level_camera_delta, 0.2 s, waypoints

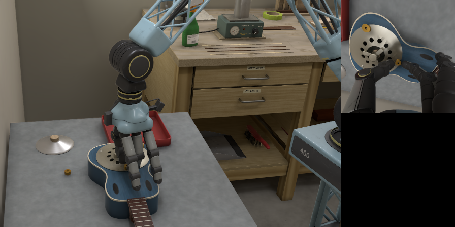R -66 692 1048, -1 100 -1, 54 0 -84, 17, tips 0 -21 175, 30 102 173, 0 19 177, -30 101 173. Camera 780, 3 46 89, 100 -7 0

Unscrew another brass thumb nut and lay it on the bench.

R500499499500549499502t500499500i500517489m500501501r500516489
